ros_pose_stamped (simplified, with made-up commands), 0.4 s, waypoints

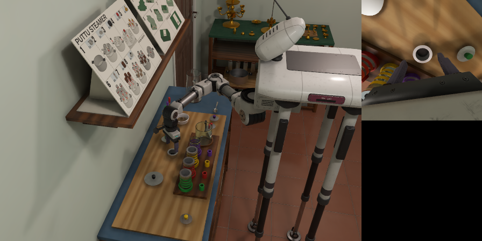R 649 18 870, -1 1 -100, 70 -71 -1, 78. Base. Camera 277 1387 2113, 18 -78 -60, -98 -21 -2
pose: {position: {x: 0.6495, y: 0.0182, z: 0.8700}, orientation: {x: -0.925, y: -0.379, z: 0.002, w: 0.006}}
gripper: {position: 0.0782}
base: {forward: 0.0000, left: 0.0000, turn_left: 0.000}

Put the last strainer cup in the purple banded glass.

pose: {position: {x: 0.6485, y: 0.0156, z: 0.8298}, orientation: {x: -0.925, y: -0.379, z: -0.002, w: 0.002}}
base: {forward: -0.0002, left: -0.0002, turn_left: 0.000}
